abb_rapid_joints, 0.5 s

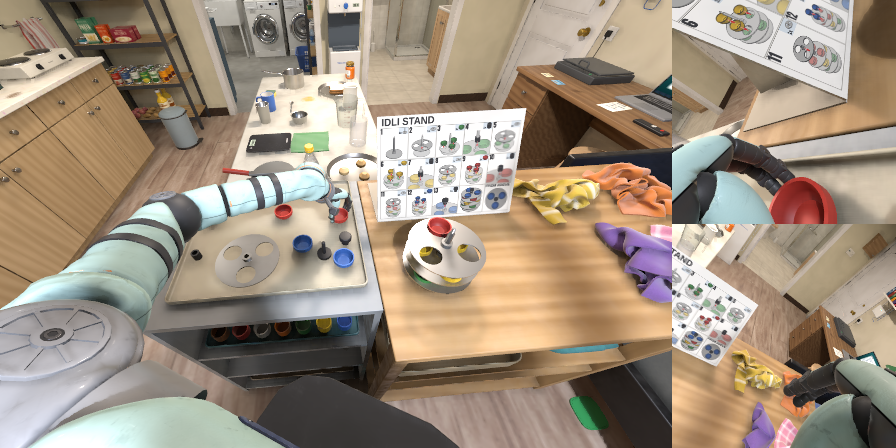R joints 15 138 13 92 156 -85 41, 393 -367 530, 0 0 -100, 100 0 0, 81, tips 13 -10 103, 18 89 104, 3 89 105. L joints 55 50 -59 78 70 -53 40, 596 228 30, -1 0 -100, -95 31 1, 53, tips 13 -5 104, 20 -70 106, 5 -71 106. Torso joints 310. Base. Head 22 45. Camera 100 30 578, 61 26 -74, 37 -93 -2
T_ROB_R: MoveAbsJ [15.3,138.2,12.7,92.3,156.2,-85.3,41.0], vmax, fine, tool0;
T_ROB_R: g_MoveTo 80.6;
T_ROB_R: Set_thumb [12.6,-10.3,103.3];
T_ROB_R: Set_index [17.8,89.0,104.3];
T_ROB_R: Set_middle [3.4,89.5,105.3];
T_ROB_L: MoveAbsJ [54.7,49.7,-58.9,78.3,69.6,-53.5,40.2], vmax, fine, tool0;
T_ROB_L: g_MoveTo 52.8;
T_ROB_L: Set_thumb [13.0,-5.3,104.5];
T_ROB_L: Set_index [20.2,-69.9,105.6];
T_ROB_L: Set_middle [5.3,-71.4,105.5];
Set_torso [309.8];
Set_base [0.0,0.0,0.0];
Set_head [21.7,44.8];

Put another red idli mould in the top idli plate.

T_ROB_R: MoveAbsJ [15.5,138.1,12.7,92.4,156.1,-85.3,41.0], vmax, fine, tool0;
T_ROB_L: MoveAbsJ [58.6,52.7,-59.8,85.9,70.8,-60.5,50.1], vmax, fine, tool0;
T_ROB_L: g_MoveTo 35.3;
T_ROB_L: Set_thumb [13.0,-18.4,103.6];
T_ROB_L: Set_index [19.2,-65.5,105.1];
T_ROB_L: Set_middle [5.3,-64.2,104.1];
Set_base [0.1,0.0,0.0];
